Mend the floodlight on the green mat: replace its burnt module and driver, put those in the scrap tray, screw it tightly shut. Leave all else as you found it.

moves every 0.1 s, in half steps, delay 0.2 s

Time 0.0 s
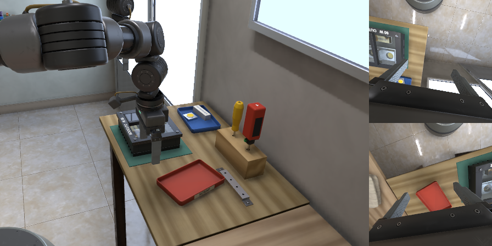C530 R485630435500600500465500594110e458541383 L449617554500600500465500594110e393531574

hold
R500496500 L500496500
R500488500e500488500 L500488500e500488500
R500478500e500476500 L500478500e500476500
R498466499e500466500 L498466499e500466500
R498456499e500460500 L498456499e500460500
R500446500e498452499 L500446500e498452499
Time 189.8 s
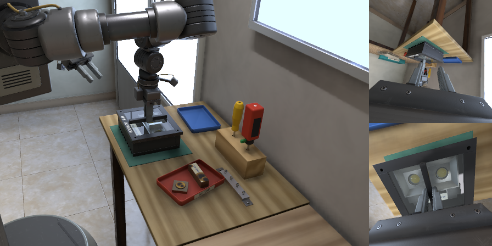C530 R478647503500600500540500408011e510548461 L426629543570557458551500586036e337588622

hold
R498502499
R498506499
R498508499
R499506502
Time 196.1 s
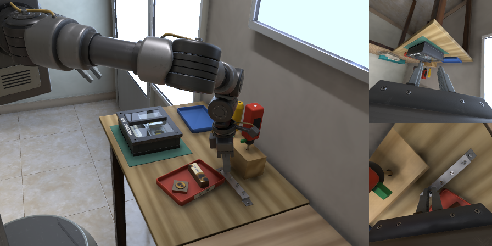C530 R543658455517598499489501401008e508560408 L426629543570557458551500586036e337588622

R495472502499500502500
R477462508499498502500
R454456513498496503500
R426464521500492504500
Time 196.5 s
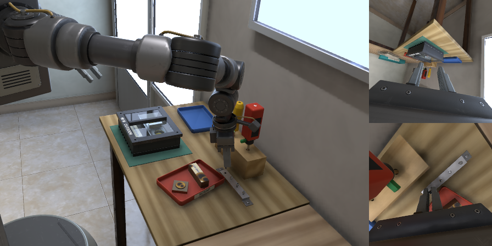C530 R541652456517599498490500401008e508558407 L426629543570557458551500586036e337588622

R405474527501490507500e498484499
R394482530500488509500
R390486532500488509500
R392488533500488509500
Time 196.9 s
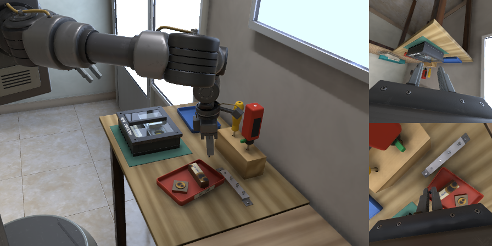C530 R524646461513599499496500400008e507554406 L426629543570557458551500586036e337588622

R393488531500488509500
R392488533500488509500
R392488538500488509500e515482568
R395486544501488507500e514466588
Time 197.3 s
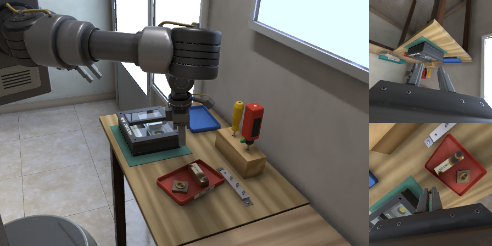C530 R502644467508600500505500400008e509553413 L426629543570557458551500586036e337588622

R397486548500486504500e514462606
R402484552500486504500e508466617
R408484558501486503500e499464632
R427488553501488503500e475416642
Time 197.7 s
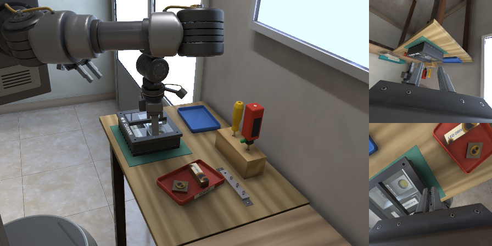C530 R482641476505600501514500401008e512547433 L426629543571557458551500586036e337588622

R446490543500490500500e450366646
R463490537501492498500e422356642
R468488537501492498500e422396619
R463486550502490497500e428438607
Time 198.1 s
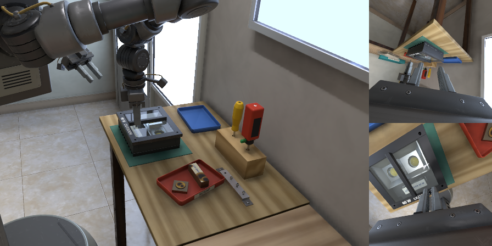C530 R469638487506600502522500402008e503525463 L426629543571557458551500586036e337588622

R451484571503486495500e443478597
R446484587505484491500e454508589
R446486596503484490500e458520582
R451496592503484490500e450520584
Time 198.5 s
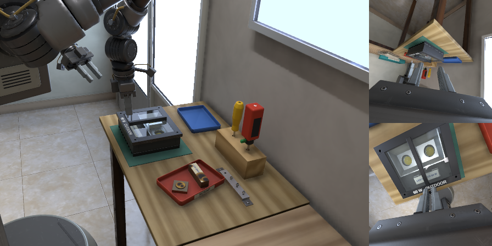C530 R460635499509599504530501405008e490518483 L426629543570557458551500586036e337588622

R456512578505486491500
R469526556504490493500
R483532530502494497500
R496524511
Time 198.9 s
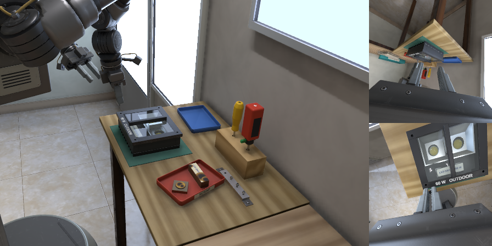C530 R451637515515599507539500408008e481523499 L426629543571557458551500586036e337588622

hold
R501502498
hold
hold
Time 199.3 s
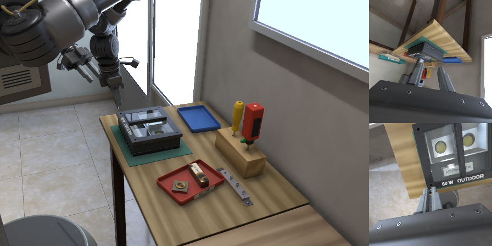C530 R451640517515599507540501408008e480526502 L426629543570557458551500586036e337588622

hold
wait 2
R500500500
hold
hold
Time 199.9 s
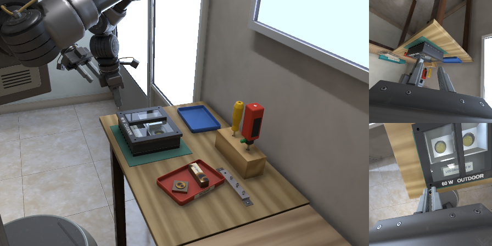C530 R451640517515599507540501408008e480526502 L426629543571557458551500586036e337588622

hold
R508506502
R514510503501500498500e518520492
R512514502e520528493
R506514501e515528497
R501512503e508522502
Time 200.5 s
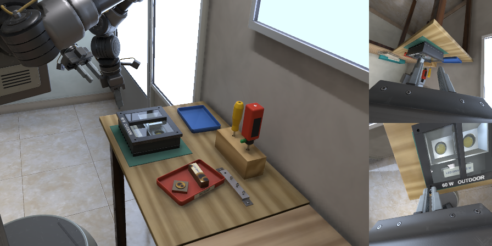C530 R453642517516598508540501408008e483529501 L426629543571557458551500586036e337588622

R499512502
R500514500
R501514498
R500508500
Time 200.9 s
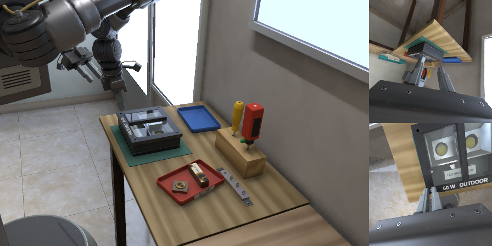C530 R453644517516598508540501408008e484533501 L426629543571557458551500586036e337588622

hold
hold
hold
R500508500
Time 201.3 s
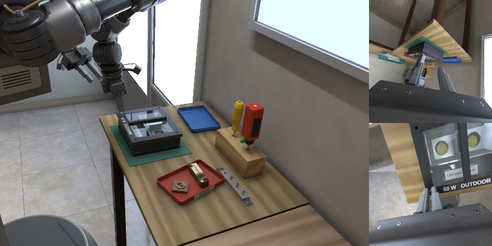C530 R453646517516598508540501408008e484534502 L426629543570557458551500586036e337588622

R501514498e510524499
R501512498e511524497
hold
hold
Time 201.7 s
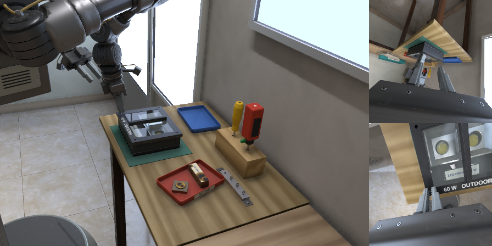C530 R453648517516598508540501408008e485538501 L426629543571557458551500586036e337588622

hold
R500500500500500500512
R500500500
hold
